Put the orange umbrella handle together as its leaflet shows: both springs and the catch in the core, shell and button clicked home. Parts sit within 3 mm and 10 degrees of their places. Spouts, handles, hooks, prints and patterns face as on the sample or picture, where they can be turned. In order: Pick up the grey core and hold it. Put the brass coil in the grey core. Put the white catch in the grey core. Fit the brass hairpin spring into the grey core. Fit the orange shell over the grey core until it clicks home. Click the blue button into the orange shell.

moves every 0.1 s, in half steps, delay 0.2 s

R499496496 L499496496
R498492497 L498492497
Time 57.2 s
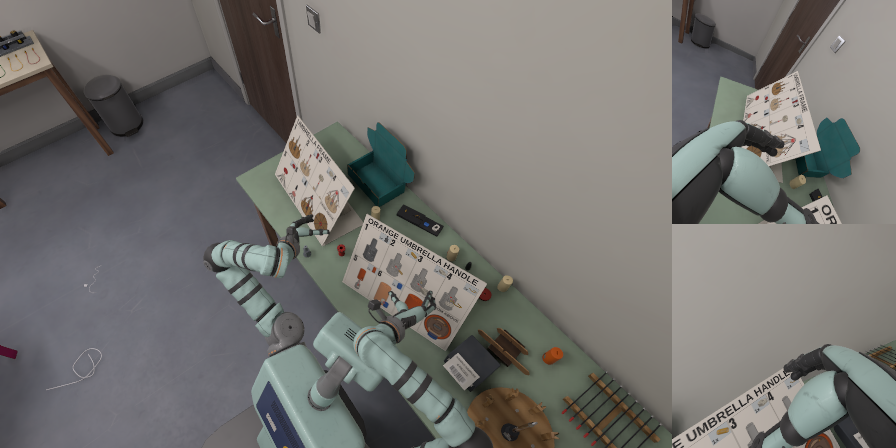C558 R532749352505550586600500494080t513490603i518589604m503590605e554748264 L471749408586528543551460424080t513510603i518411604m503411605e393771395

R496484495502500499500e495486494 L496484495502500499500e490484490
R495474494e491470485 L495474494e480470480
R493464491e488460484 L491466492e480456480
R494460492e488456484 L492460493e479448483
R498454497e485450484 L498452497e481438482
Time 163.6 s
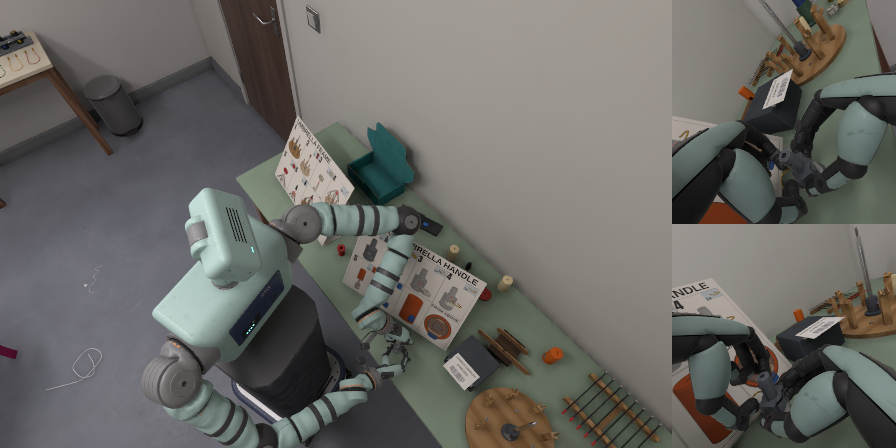C558 R528825339527536589596501471020t512522604i517554605m503555605e433790272 L529824343503600500402503518007t514476591i515449592m505463554e533750409

L499496504
L499498504
hold
hold
Lt500497498i501503498
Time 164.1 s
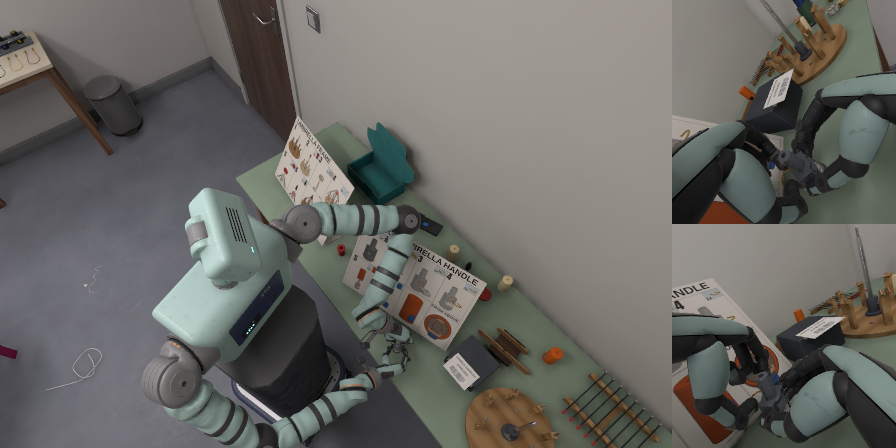C558 R528825339527536589596501471020t512522604i517554605m503555605e433790272 L530824344503600500402503518007t515476591i515449592m505463554e533749410

Li500502499m500500501
Lm500500502
L498496499
Lt499498499
Lt500499500i500501500m500500499
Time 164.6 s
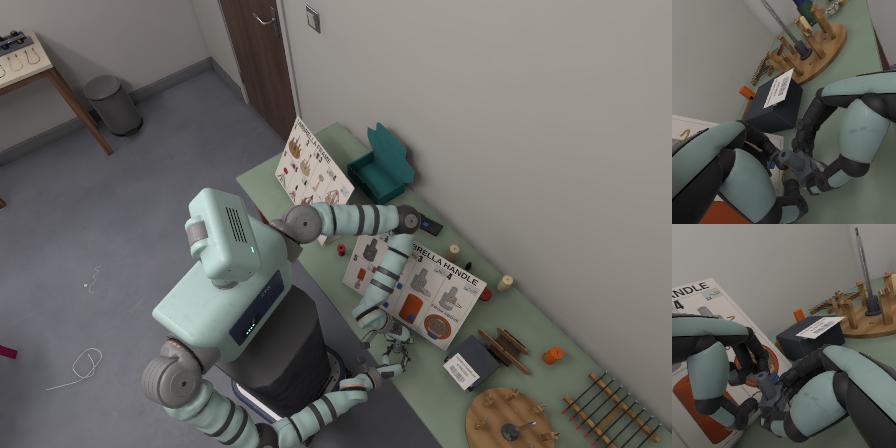C558 R528825339527536589596501471020t513522604i517554605m503555605e433790272 L530824344503600500402503518007t515475591i515448592m505463555e533749410

Lt500501500i500499500
Lt500502500
Lt500503500i500497499
Lt500502500i500496500m500500501
Lt500499500i500497500m500501504
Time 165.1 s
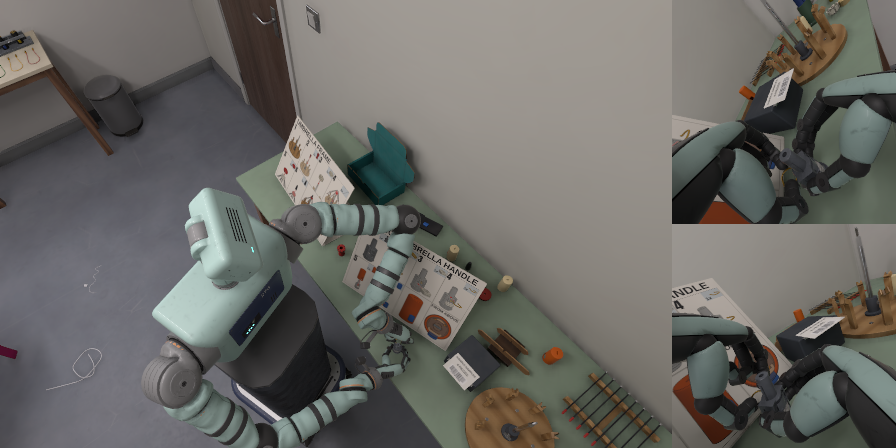C558 R528825339527536589596501471020t513522604i517554605m503555605e433790272 L530824344504600500402503518008t515476591i515448592m505463555e533749410

Lm500500505
Lm500500505
Lm500500504
Lm500500503
hold
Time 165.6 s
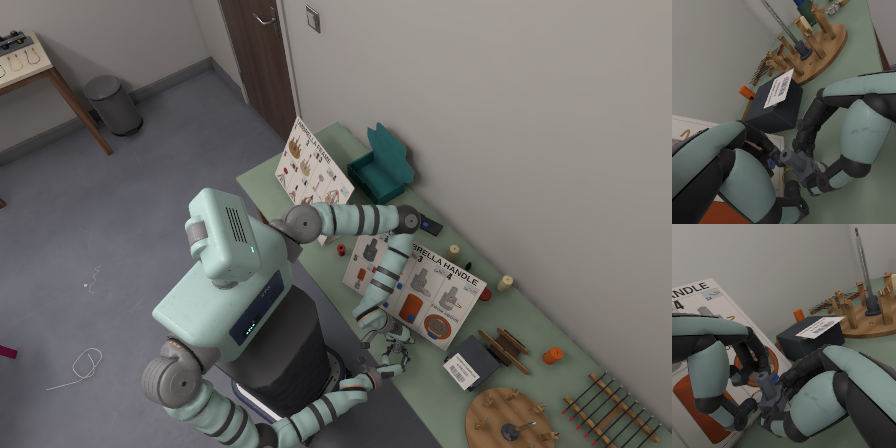C558 R528825339527536589596501471020t513522604i517554605m503555605e433790272 L530824344504600500402503518010t515477591i515444592m505463559e533749410

Lt499500500
hold
L499496508
L497496518
L496498522497500501500
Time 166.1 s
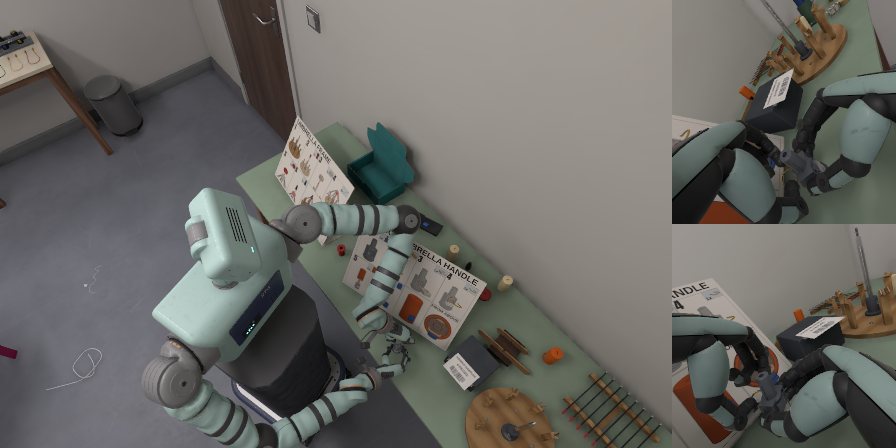C558 R528825339527536589596501471020t513522604i517554605m503555605e433790272 L530824344503600500402503518010t515476591i515444592m505463562e533749410

L494498521495500502500
L490500515493500502500
L485502507491500501500
L485502501493500502500
L487502499495500502500
